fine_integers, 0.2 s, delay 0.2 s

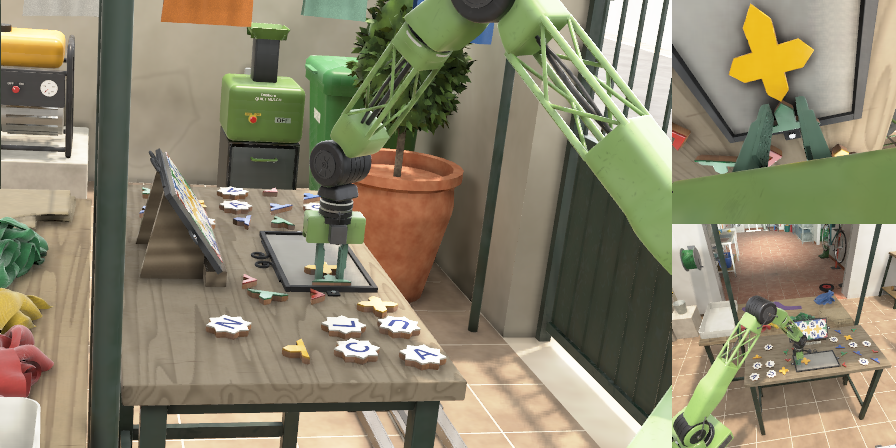R 860 -141 6, 0 0 -100, -73 -69 0, 30. Base. Camera -64 1502 699, 47 -83 -29, -85 -51 9
86029,-14058,636,-28844,12419,-10,3026,0,0,0

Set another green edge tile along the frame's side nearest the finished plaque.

86770,-11001,3595,-28429,13315,-58,3025,3,9,-1
